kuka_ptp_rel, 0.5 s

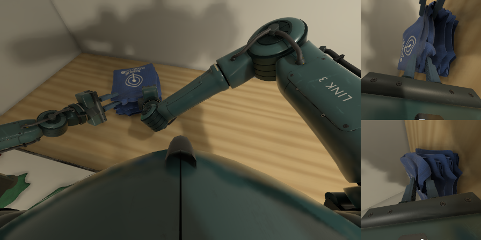R joints 94 -7 -124 96 -162 73 34, 510 122 91, 88 25 -40, -40 -6 -91, 22. L joints 46 79 -79 118 -47 -11 -136, 485 255 89, 80 -50 -33, -41 -7 -91, 22. Torso joints 341. Base. Head 0 54. Camera 102 0 479, 58 0 -81, 0 -100 0

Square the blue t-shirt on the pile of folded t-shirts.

R: PTP_REL {A1 0.30, A2 0.38, A3 0.26, A4 4.22, A5 -0.17, A6 3.63, A7 0.98}
L: PTP_REL {A1 -5.52, A2 3.46, A3 4.20, A4 2.11, A5 -9.88, A6 0.04, A7 9.43}
